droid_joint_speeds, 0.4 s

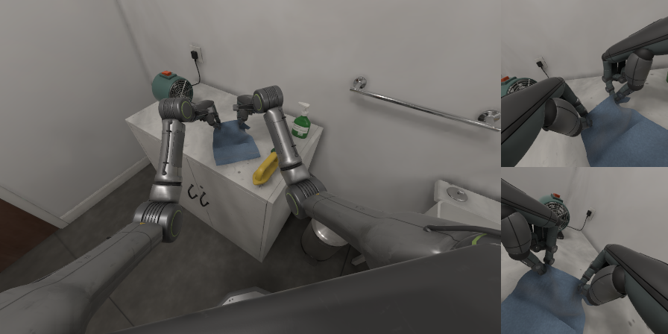R joints 42 2 90 8 -80 13, 804 -104 107, 19 20 -96, 97 9 21, 0, tips 19 51 146, 20 63 147, 8 53 74, -12 51 67, -26 50 61. L joints 45 -5 83 14 -75 10, 797 -9 105, 13 -35 -93, -95 22 -21, 0, tips 19 -48 148, 20 -60 149, 7 -53 75, -12 -51 66, -26 -50 60. Torso joints 787. Camera 133 -15 611, 63 -13 -77, -20 -98 0

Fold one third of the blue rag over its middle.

[-0.05, -0.03, 0.18, -0.04, -0.13, -0.01, 1.00, 0.000, 0.000, 0.000, 0.000, 0.000, 0.000, 0.000, 0.000, 0.000, 0.000, 0.000, 0.000, 0.000, 0.000, 0.000, -0.06, -0.02, 0.17, 0.03, -0.12, 0.00, 1.00, 0.000, 0.000, 0.000, 0.000, 0.000, 0.000, 0.000, 0.000, 0.000, 0.000, 0.000, 0.000, 0.000, 0.000, 0.000, 0.000]
